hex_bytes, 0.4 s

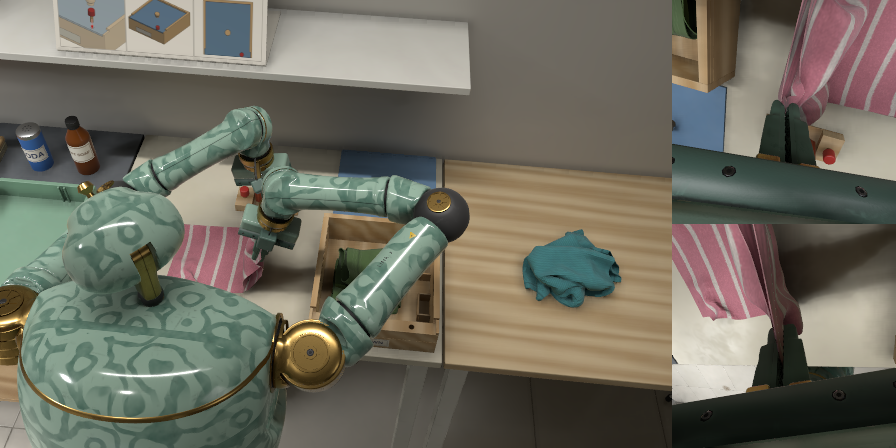R -140 1092 836, -29 96 3, 95 30 -11, 2. L -119 1070 961, 17 99 -1, -98 17 11, 2. Base. Camera 1213, 1 77 64, 100 -2 0

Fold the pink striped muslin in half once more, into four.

7FC5F28486568157F2FFF7FEA6E7477C080C7FFFF4800800800
